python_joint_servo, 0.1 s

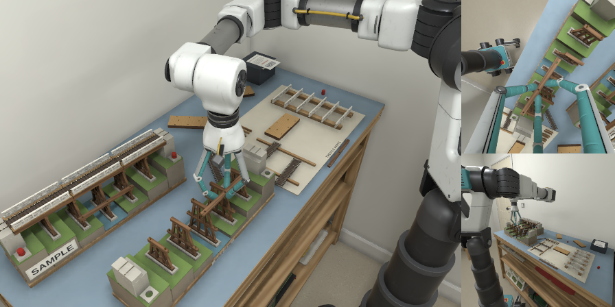R joints 83 43 -87 106 -95 91 -76, 456 -118 181, -1 -1 -100, 75 -66 0, 22, tips 0 -8 200, 20 11 200, -19 10 199. Torso joints 485. Base. Camera 500 481 817, -7 -75 -66, -100 9 0
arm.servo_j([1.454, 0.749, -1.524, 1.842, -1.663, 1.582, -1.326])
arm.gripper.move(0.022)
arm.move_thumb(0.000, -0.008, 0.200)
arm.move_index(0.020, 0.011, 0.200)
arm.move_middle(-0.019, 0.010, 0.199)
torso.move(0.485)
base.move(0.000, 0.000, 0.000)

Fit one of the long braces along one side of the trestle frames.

arm.servo_j([1.447, 0.692, -1.532, 1.754, -1.674, 1.553, -1.345])
arm.gripper.move(0.007)
arm.move_thumb(0.000, -0.001, 0.198)
arm.move_index(0.021, 0.008, 0.199)
arm.move_middle(-0.019, 0.006, 0.198)
base.move(0.000, 0.000, 0.001)
